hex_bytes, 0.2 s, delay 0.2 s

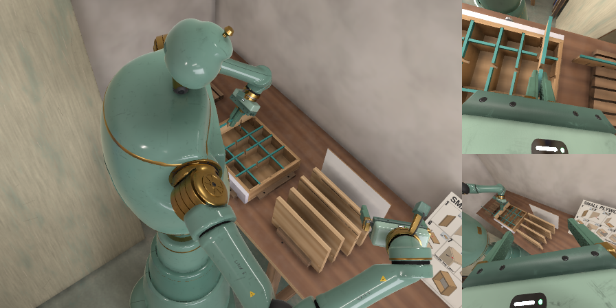R 408 996 590, 13 55 82, 99 1 -16, 110. L 61 1458 1257, -49 79 -37, -61 0 80, 5. Base. Camera 1566, 3 80 60, 100 -4 0

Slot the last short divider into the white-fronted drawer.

8008008008008008000007FA7FD808800800800FF8800800800
